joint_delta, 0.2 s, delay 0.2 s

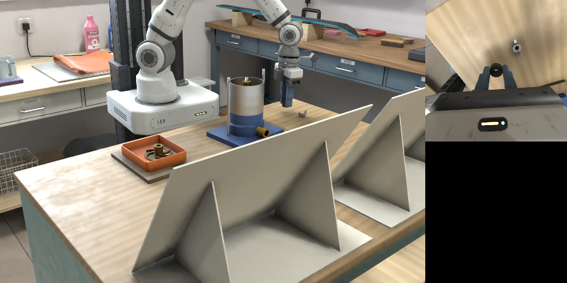R joints -42 23 116 0 41 -35, 401 310 43, 0 -1 -100, 98 -21 0, 26. Torso joints 483. Camera 1540 -668 532, -79 48 -39, 52 85 0

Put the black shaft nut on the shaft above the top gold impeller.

R546411473500615448488
